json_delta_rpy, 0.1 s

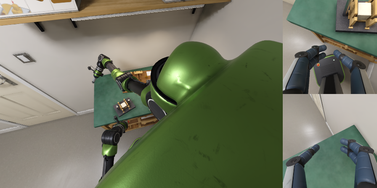R 788 -287 995, 52 28 -81, 47 -88 0, 54, tips 0 -36 145, 12 35 147, -12 35 147. L 319 -123 929, 45 -12 -89, -36 -93 -5, 18, tips 0 18 145, 12 -17 146, -12 -17 147. Base. Head -54 57. Camera 68 -68 1681, 32 -43 -85, -81 -59 -1

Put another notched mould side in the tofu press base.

{"right": {"position": {"x": 2.2, "y": 2.1, "z": -1.1}, "rotation": {"roll": -0.2, "pitch": 0.1, "yaw": 0.0}, "grip": 0.43}, "left": {"position": {"x": 2.0, "y": 2.1, "z": -0.5}, "rotation": {"roll": -0.1, "pitch": 0.1, "yaw": 0.0}}, "base": {"forward": 8.9, "left": 10.6, "turn_left": 0.0}}
